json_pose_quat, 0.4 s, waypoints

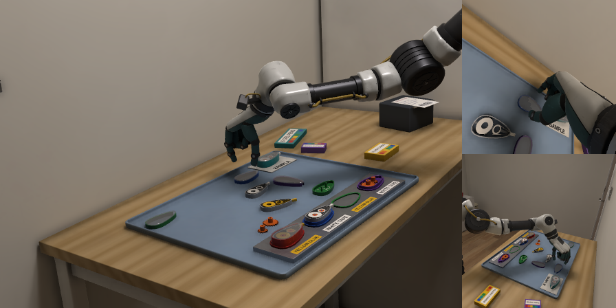R 460 -630 60, -1 0 -100, 33 -94 -1, 30, tips 15 16 125, 15 77 126, 6 44 74, -10 40 66, -22 39 59. Base. Camera 1170 617 546, -45 -84 -31, -86 50 -8
{"arm": {"position": [0.460, -0.630, 0.060], "rotation": [0.002, -0.986, -0.169, 0.003], "gripper": 0.030, "thumb": [0.015, 0.016, 0.125], "index": [0.015, 0.077, 0.126], "middle": [0.006, 0.044, 0.074], "ring": [-0.010, 0.040, 0.066], "little": [-0.022, 0.039, 0.059]}, "base": [0.000, 0.000, 0.000]}

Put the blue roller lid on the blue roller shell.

{"arm": {"position": [0.459, -0.630, 0.025], "rotation": [0.003, -0.985, -0.173, 0.004], "middle": [0.007, 0.044, 0.074], "little": [-0.021, 0.039, 0.059]}}
